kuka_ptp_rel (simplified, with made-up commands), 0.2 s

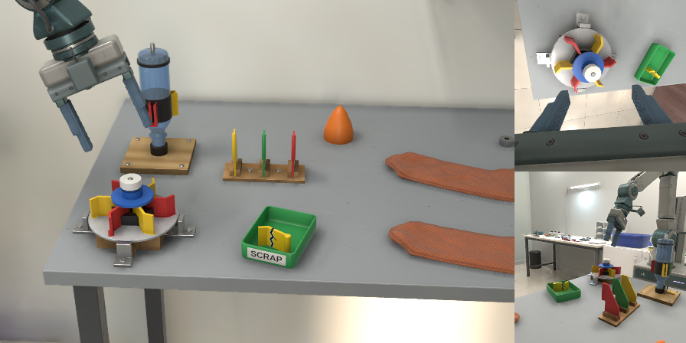R joints 15 0 3 125 -1 32 67, 481 -90 167, 37 -8 -92, 91 22 35, 79. Torso joints 376. Camera 751 -1093 678, -6 87 -49, 100 7 0

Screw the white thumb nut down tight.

PTP_REL {A1 0.01, A2 -4.69, A3 -0.05, A4 4.03, A5 0.30, A6 -5.68, A7 -0.20}
